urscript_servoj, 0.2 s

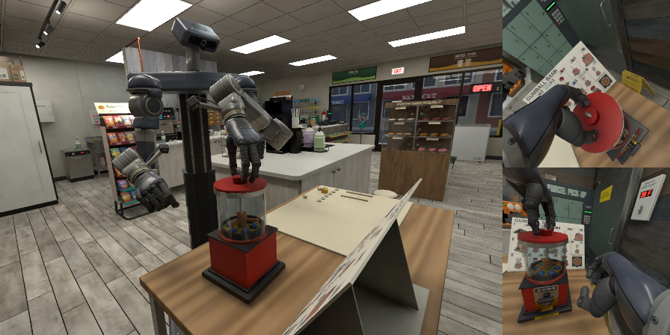R joints 56 9 -49 105 44 -52 -3, 536 -149 1086, 35 55 -76, 92 -6 38, 8, tips 17 31 106, 18 64 108, 7 43 74, -10 40 66, -21 39 59. L joints 2 68 -52 73 23 -94 57, 611 0 1175, 1 -6 -100, -99 -17 0, 54, tips 15 -13 125, 24 -79 125, 6 -84 125, -10 -41 63, -22 -40 57. Torso joints 747. Base. Camera 1130 -170 1314, -91 35 -22, 37 93 -4
servoj([0.9782, 0.1564, -0.8526, 1.8302, 0.7711, -0.9123, -0.0460]) # right
rq_move(234) # right
set_thumb([0.017, 0.031, 0.106]) # right
set_index([0.018, 0.064, 0.108]) # right
set_middle([0.007, 0.043, 0.074]) # right
set_ring([-0.010, 0.040, 0.066]) # right
set_little([-0.021, 0.039, 0.059]) # right
servoj([0.0390, 1.1819, -0.9138, 1.2778, 0.3964, -1.6382, 1.0013]) # left
rq_move(113) # left
set_thumb([0.015, -0.013, 0.125]) # left
set_index([0.024, -0.079, 0.125]) # left
set_middle([0.006, -0.084, 0.125]) # left
set_ring([-0.010, -0.041, 0.063]) # left
set_little([-0.022, -0.040, 0.057]) # left
set_torso([0.747])
set_base([0.000, 0.000, 0.0000])

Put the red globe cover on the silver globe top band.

servoj([0.9787, 0.1556, -0.8525, 1.8312, 0.7711, -0.9129, -0.0465]) # right
set_thumb([0.018, 0.030, 0.106]) # right
set_little([-0.021, 0.040, 0.059]) # right
servoj([0.0323, 1.2187, -0.8903, 1.2757, 0.4131, -1.6712, 0.9859]) # left
rq_move(119) # left
set_thumb([0.015, -0.014, 0.125]) # left
set_middle([0.006, -0.080, 0.125]) # left
set_ring([-0.010, -0.041, 0.064]) # left
set_little([-0.022, -0.040, 0.058]) # left
set_base([0.000, 0.000, -0.0002])
